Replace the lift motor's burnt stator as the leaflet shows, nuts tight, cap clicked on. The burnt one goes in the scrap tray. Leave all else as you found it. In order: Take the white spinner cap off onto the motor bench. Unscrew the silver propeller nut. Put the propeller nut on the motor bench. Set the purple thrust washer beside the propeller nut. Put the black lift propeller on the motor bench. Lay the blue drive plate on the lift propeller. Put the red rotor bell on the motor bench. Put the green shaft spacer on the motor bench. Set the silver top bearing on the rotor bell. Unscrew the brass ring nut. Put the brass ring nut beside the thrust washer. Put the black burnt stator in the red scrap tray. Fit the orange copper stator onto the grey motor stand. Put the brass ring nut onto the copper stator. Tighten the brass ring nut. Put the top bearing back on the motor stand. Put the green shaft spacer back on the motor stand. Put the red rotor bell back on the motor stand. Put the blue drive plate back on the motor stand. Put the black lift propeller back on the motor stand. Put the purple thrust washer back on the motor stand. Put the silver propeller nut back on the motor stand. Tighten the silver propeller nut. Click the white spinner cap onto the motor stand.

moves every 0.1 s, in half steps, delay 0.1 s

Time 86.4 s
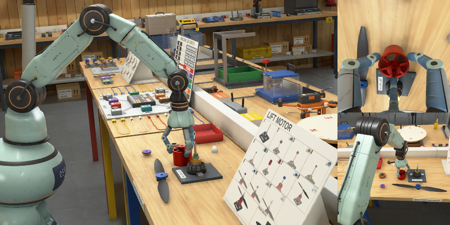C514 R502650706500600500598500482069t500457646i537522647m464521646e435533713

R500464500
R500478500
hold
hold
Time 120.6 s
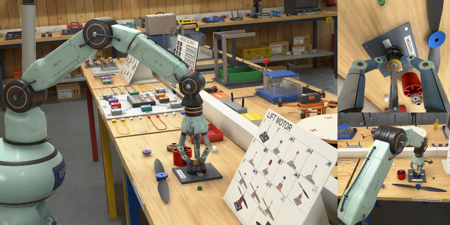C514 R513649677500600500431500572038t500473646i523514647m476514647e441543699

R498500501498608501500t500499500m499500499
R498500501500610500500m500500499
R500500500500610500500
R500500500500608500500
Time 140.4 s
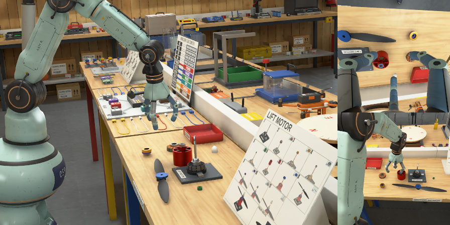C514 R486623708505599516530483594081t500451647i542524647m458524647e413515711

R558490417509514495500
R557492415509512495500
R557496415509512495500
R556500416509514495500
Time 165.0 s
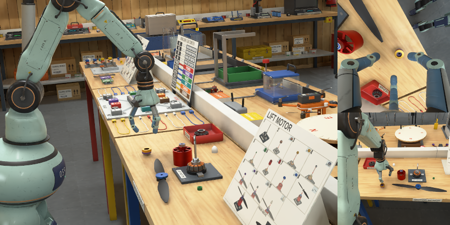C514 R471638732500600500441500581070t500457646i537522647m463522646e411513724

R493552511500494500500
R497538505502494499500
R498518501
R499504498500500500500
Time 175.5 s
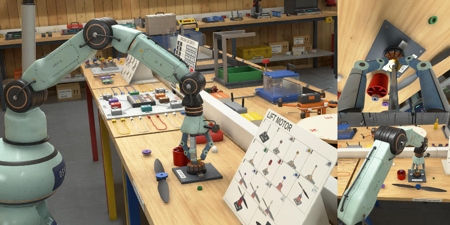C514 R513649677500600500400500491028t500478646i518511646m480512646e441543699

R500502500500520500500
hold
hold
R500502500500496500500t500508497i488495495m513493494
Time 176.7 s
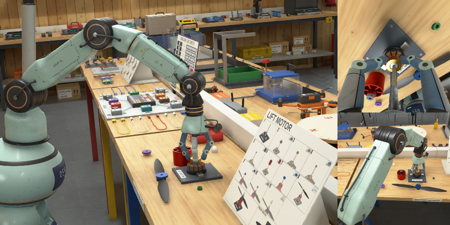C514 R513649677500600500419500442037t500474646i522514646m476513646e441544699

R500498500500390500500t500499500m500501500
R498500501500392500500t500498500
R498500501502390499500i501500500
R500500500503392501500t500499501m499500501
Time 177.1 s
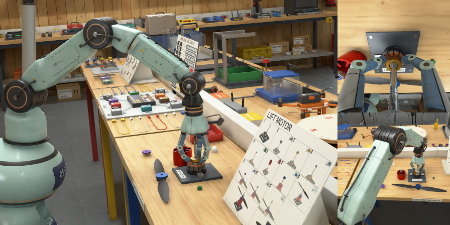C514 R513649677500600500489500401039t500472646i524514647m476514646e441543699

R500500500501392502500
R500500500500390500500
R498500501502392499500
R498500501502390499500
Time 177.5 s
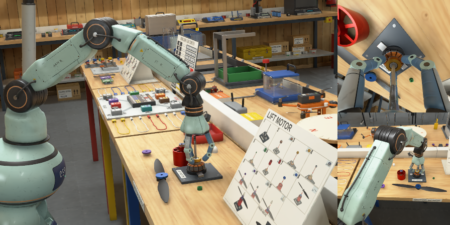C514 R513649677500600500557500418040t500472647i524514647m475514647e441543699

R499500498500392500500
R499500498500390500500
R500500500500392500500
R500500500500392500500
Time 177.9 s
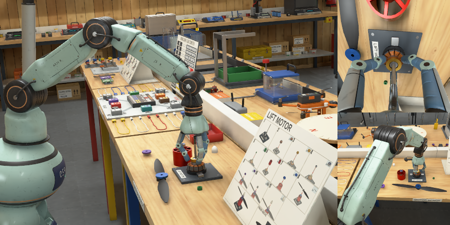C514 R513649677500600500600500497040t500472647i524514647m475514647e440543699

R500500500501392502500
R500500500501392502500
R500500500500390500500
R500500500502392499500
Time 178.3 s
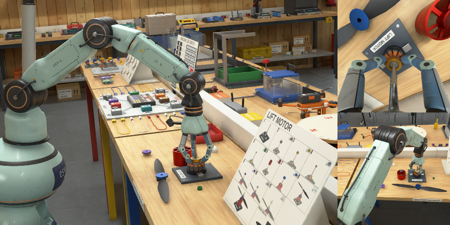C514 R513649677500600500570500572040t500472647i524514647m475514647e440543699

R499500498502392499500
R501500497500392500500
R502500499500392500500
R501500502500392500500
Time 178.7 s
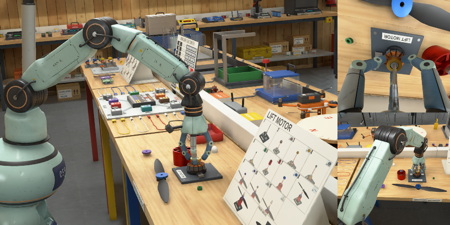C514 R513649677500600500505500600040t500472647i524514647m475514647e440543699

R500500500500390500500
R500498500500390500500
R502500499500398500500
R502500499500438500500
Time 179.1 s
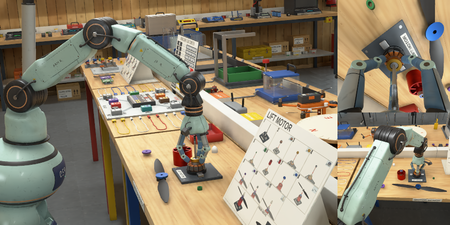C514 R513648677500600500423500564040t500472647i524514647m475514647e441543699

R500500500500478500500
hold
hold
R500500500500502500500t500506500i496498500m505498500
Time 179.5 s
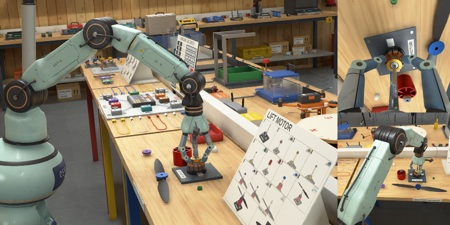C514 R513648677500600500413500549040t500472647i524514647m475514647e441543699

R500500500500504500500
R500500500502506499500t500506500i496498500m505497500
R500500500500506500500t500506500i496497500m501500500
R500500500500506500500t500501500i499499500m502499499
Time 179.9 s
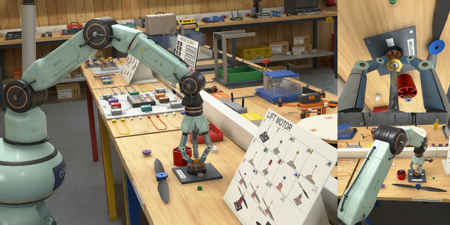C514 R513648677500600500414500552032t500477647i521512647m478513647e441543699

R500500500500512500500t500505497i493496497m509495496
R498502501500550500500t500509495i488494494m514492493
R498502501500588500500t500510495
R499500498500604500500t500510496i487494494
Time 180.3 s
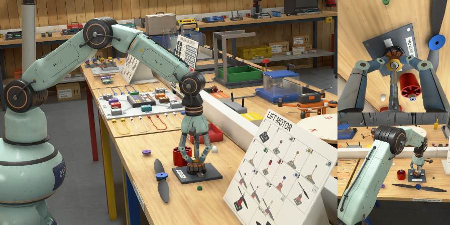C514 R513649677500600500432500573029t500479646i520511646m480512646e441543699

R497500499500608500500t500511496i486494494m514492494
R498498501498610501500t500512495i484492492m515491493
R498498501498608501500t500513495i483492492m516490493
R498500501500610500500m516490492
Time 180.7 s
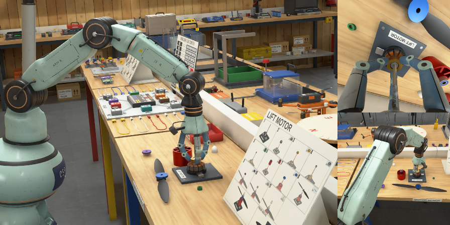C514 R513649677500600500506500600029t500479646i520511646m480512646e440543699

R501500502500610500500
R501500502500608500500
R501500502500608500500
R501500502500610500500
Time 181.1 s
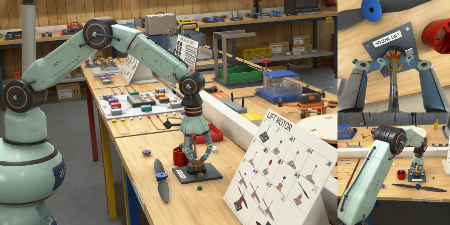C514 R512649677500600500577500563028t500479647i520511646m480511646e440543699

R501500502500610500500
R503500501500610500500
R503500501498610501500
R503500501498610501500
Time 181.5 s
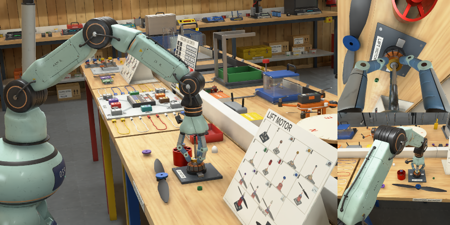C514 R512649677500600500599500485028t500479647i520511646m480511646e441543699

R503500501499608498500
R502500499499610498500
R504500499500612500500
R504500499498610501500t500513494m516492493
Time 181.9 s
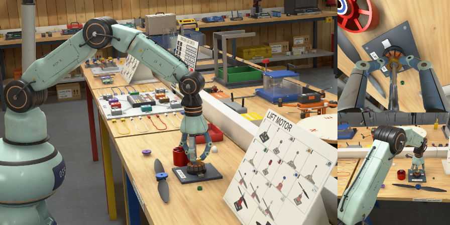C514 R512649677500600500556500417028t500479647i520511646m480511646e441543699

R504500499498610501500
R502500499499608498500
R501500497499608498500
R501500497498610501500
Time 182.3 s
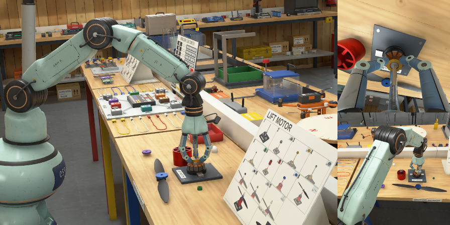C514 R513649678500600500477500403028t500479646i520511646m480511647e441543699

R501500497498610501500
R501500497498608501500
R501500496500610500500
R501500496500610500500
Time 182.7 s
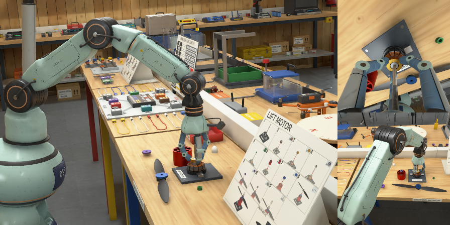C514 R513649677500600500418500443028t500479646i520511646m480511647e441544699

R499500498498604501500
R499500498498562501500
R499500498500522500500
hold
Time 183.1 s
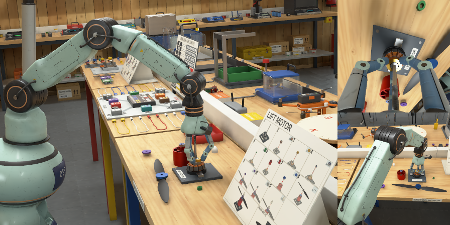C514 R513649677500600500400500507028t500479646i520511646m480511647e441544699

hold
R499500498498494501500t500510496i488494494m513494494
R499500498498492501500t500503499i496498499m505498499
R499500498500492500500t500499500i501500500m499501500
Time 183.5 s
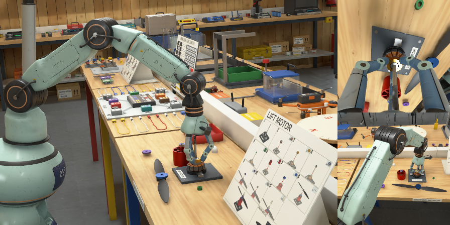C514 R513649677500600500400500507029t500479646i519512646m479511647e441544699

R499500498500484500500t500497500i503501500m498502500
R500500500500448500500t500495500i505502500m496503500
R501500502502410499500i504502500
R501500502502392499500i502501500
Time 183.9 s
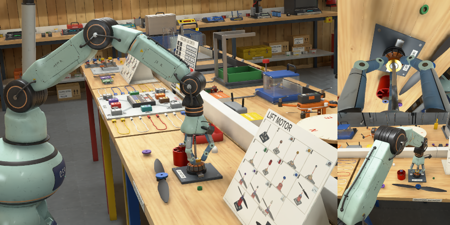C514 R513649677500600500402500480037t500475647i523513646m475513647e441544699

R498500501500390500500t500498500m500500499
R498500501500390500500t500498500
R500500500502392499500
R500500500502390499500i501500500
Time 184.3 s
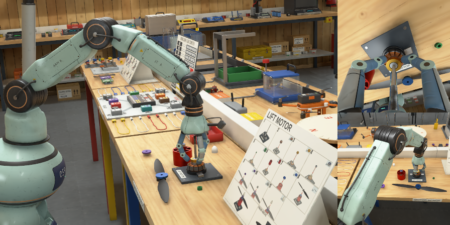C514 R513649677500600500449500414040t500472647i524514646m475514646e441543699

R500500500500390500500
R500500500500392500500
R498500501502392499500
R498500501502392499500
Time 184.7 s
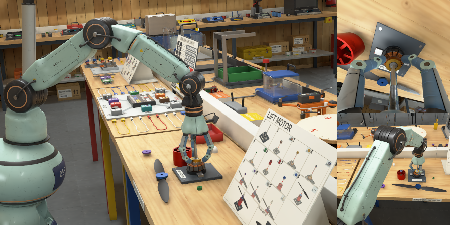C514 R513649677500600500529500404041t500472647i525514646m475514646e440543699

R500500500500392500500
R500500500501390502500
R498500501501392502500
R499500498500392500500
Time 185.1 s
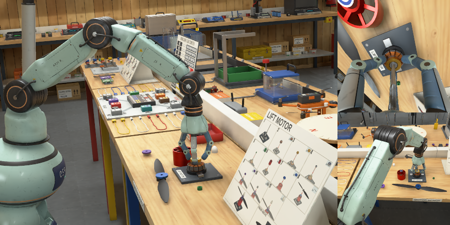C514 R513649677500600500585500448041t500472647i525514646m475514646e441543699

R500500500500390500500
R500500500500390500500
R500500500502390499500
R499500498502392499500
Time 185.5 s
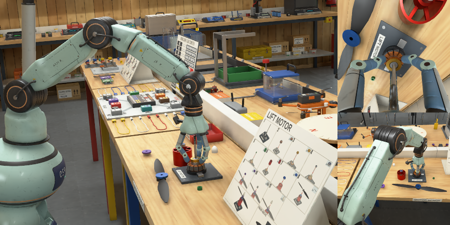C514 R513649677500600500593500537041t500472647i525514646m475514646e440543699

R499500498500392500500
R500500500500392500500
R500500500500390500500
R500500500500390500500
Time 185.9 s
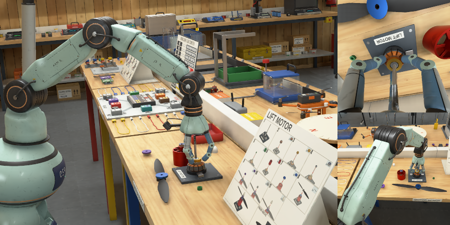C514 R513649677500600500535500594041t500472647i525514646m475514646e440543699

R502500499500390500500
R502500499500394500500
R500500500500392500500
R500500500500392500500
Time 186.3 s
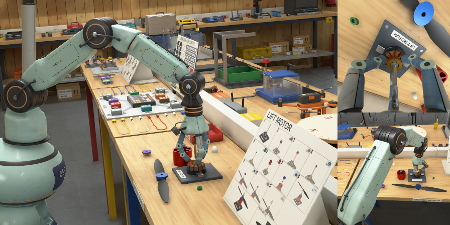C514 R513649677500600500456500590041t500472647i525514646m475514646e441543699

R500500500500396500500
R502500499500436500500
R502500499500478500500
hold
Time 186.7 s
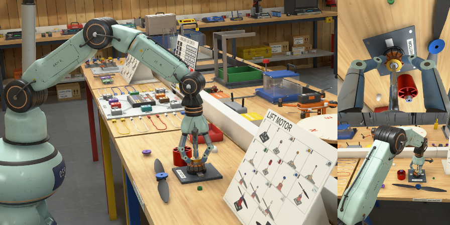C514 R513649677500600500413500550041t500472647i525514646m475514646e441543699

hold
R500500500500502500500t500505500i496498500m504499500
R498500501500504500500
R500500500500506500500t500505500i496498500m504498500
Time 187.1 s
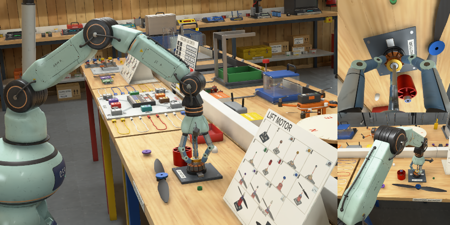C514 R513649677500600500413500550035t500475647i523513646m477513646e441543699

R500500500500506500500t500505500i496498500m504498500
R500500500500506500500t500505500i500501500m499500500
R500500500500512500500t500503500
R500500500500548500500t500504498i493496497m506496497
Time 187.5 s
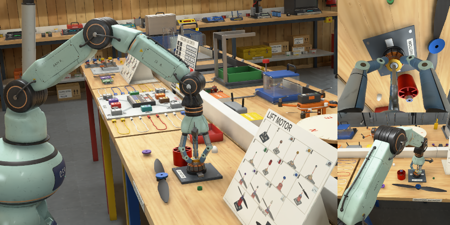C514 R513649677500600500417500555033t500479647i522513647m477514647e441543699

R498500501500588500500t500508496i486492494m514492494
R498500501500608500500t500512494i482489492m518489492
R500500500500610500500t500513494i483491492
R500500500500610500500
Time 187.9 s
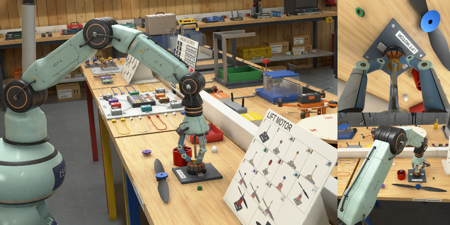C514 R513649677500600500475500597029t500479646i521511646m480512646e441543699

R498500501498610501500i483493492m515491493
R498500501498610501500
R498500501500610500500
R498500501500610500500
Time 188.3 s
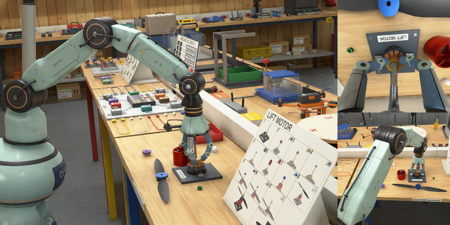C514 R512649677500600500555500584029t500479646i520511646m480512646e440543699

R501500502500610500500
R501500502500610500500
R501500502500610500500
R501500502498610501500
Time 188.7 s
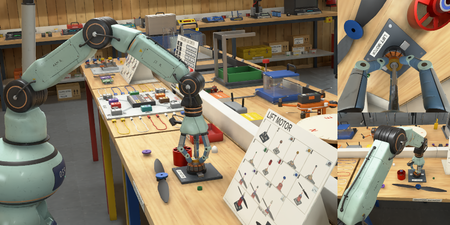C514 R512649677500600500599500515029t500479646i520511646m480512646e440543699

R503500501498608501500
R503500501500608500500
R503500501500608500500
R502500499500610500500
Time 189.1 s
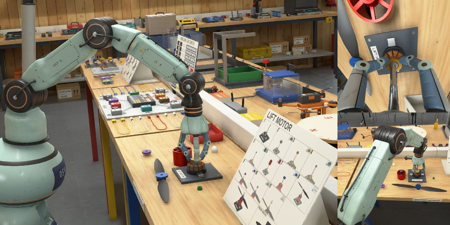C514 R512649677500600500578500438029t500479646i520511646m480512646e441543699

R502500499499608498500
R502500499497610499500
R502500499498608501500
R504500499500608500500
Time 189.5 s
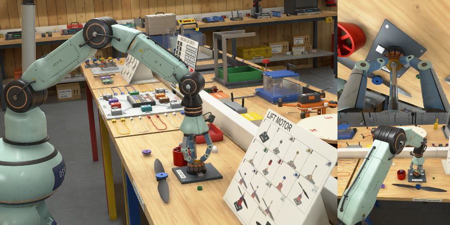C514 R513649677500600500507500400029t500479646i520511646m479512646e441543699

R504500499500610500500
R501500497500608500500
R501500497499608498500
R501500497497610499500
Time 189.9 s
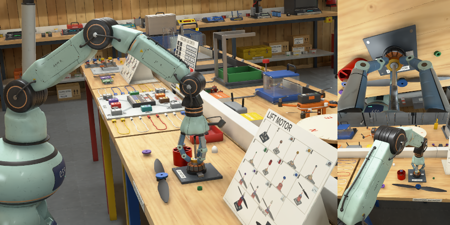C514 R513649677500600500431500428029t500479646i520511646m479512646e441543699

R501500497498608501500
R501500497500610500500
R501500497500602500500
R499500498500564500500
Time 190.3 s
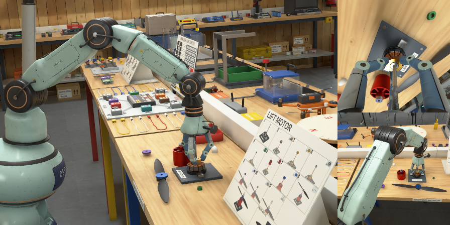C514 R513649677500600500400500499029t500479646i520511646m479512646e441544699

hold
hold
hold
R499500498500496500500t500506497i492496497m509496497
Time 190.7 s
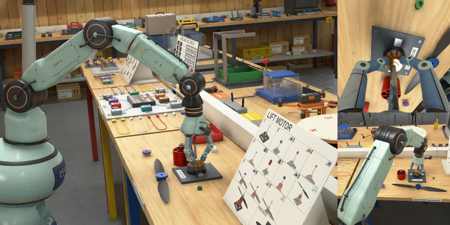C514 R513649677500600500400500509029t500479646i520511646m479512646e441543699

R499500498500494500500t500501500i499500500m501500500
R499500498500492500500t500498500i502501500m498501500
R500500500500484500500t500496500i504502500m497502500
R500500500500450500500m497502500
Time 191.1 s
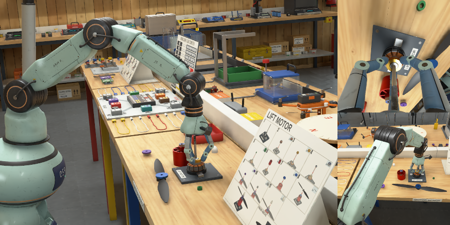C514 R513649677500600501400500501034t500477647i522513646m477513647e441543699

R500500500500412500500t500497500
R501500502500394500500t500497500m500501500
R501500502500392500500t500497500
R500500500500394500500
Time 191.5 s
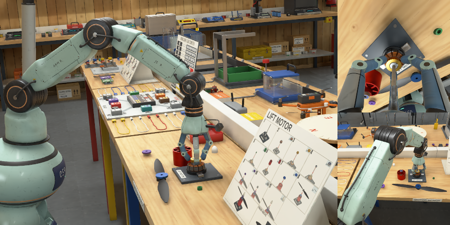C514 R513649677500600500425500434039t500473646i524514646m475514647e441544699

R500500500502392499500
R501500502502392499500
R500500500500392500500
R498500501500392500500
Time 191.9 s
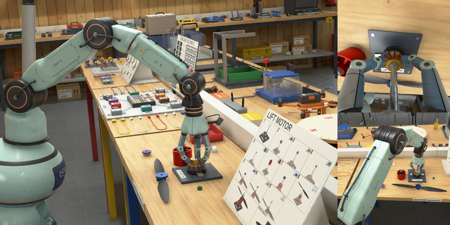C514 R513649677500600500498500400040t500472646i524514646m476515647e441543699

R498500501500392500500
R500500500502392499500
R500500500503390501500
R497500499501392502500
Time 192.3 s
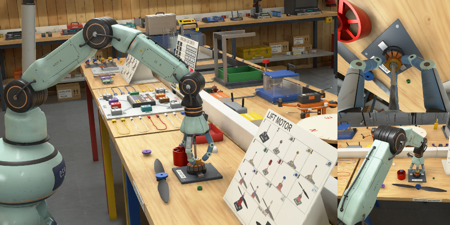C514 R513649677500600500572500430040t500472646i524514646m476515647e441543699

R497500499500392500500
R500500500500392500500
R500500500500390500500
R500500500502392499500
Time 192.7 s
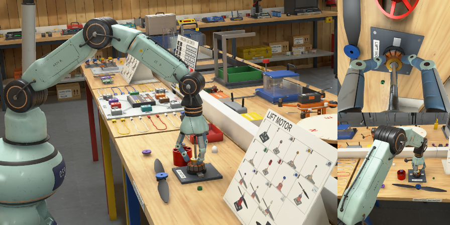C514 R512649677500600500600500506040t500472646i524514646m476515647e441543699

R499500498502392499500
R499500498500392500500
R500500500500390500500
R500500500500392500500
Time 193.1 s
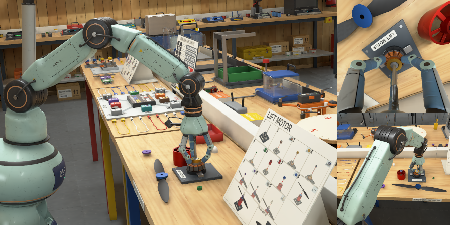C514 R512649677500600500571500570040t500472646i524514646m476515647e440543699

R500502500500392500500
R502500499500392500500
R502500499500390500500
R500500500500390500500
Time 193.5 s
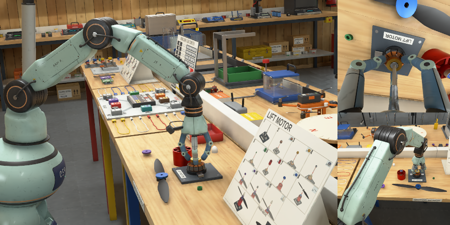C514 R513649677500600500497500600040t500472646i524514646m476515647e441543699

R500500500500392500500
R502500499500392500500
R502500499502400499500
R500500500502436499500
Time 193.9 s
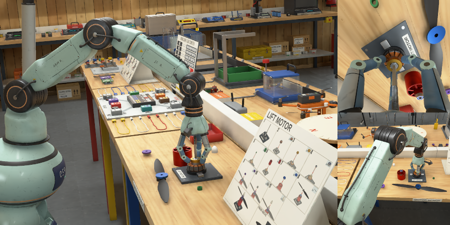C514 R513649677500600500419500559040t500472646i524514646m476515647e441544699

R500500500500478500500
hold
hold
R500498500500504500500t500505500i497498500m504497500
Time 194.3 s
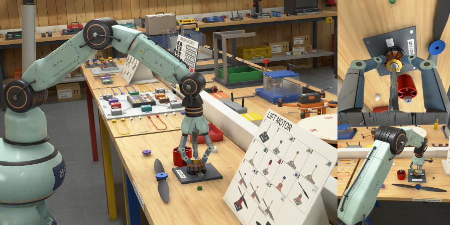C514 R513649677500600500414500550040t500472646i524514646m476515647e441544699

R500498500500506500500
R500500500500506500500i497498500m504497500
R500500500500506500500t500505500i496498500m504497500
R500500500500506500500t500505500i500501500m500500499
